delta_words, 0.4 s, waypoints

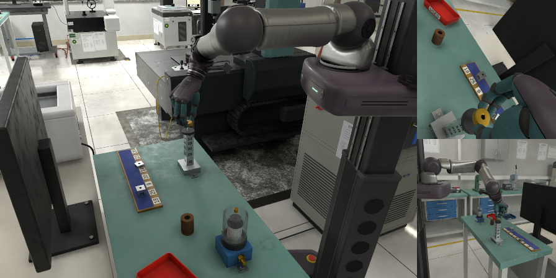R -60 425 917, 0 100 0, -60 0 -80, 18, tips 15 31 124, 24 65 125, 6 62 125, -10 43 56, -22 42 51. Base. Camera 1455, 1 47 88, 100 -1 0

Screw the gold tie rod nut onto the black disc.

R down 11 close 16t502521493i498489497m500491496r499500500l500500500 B500500500
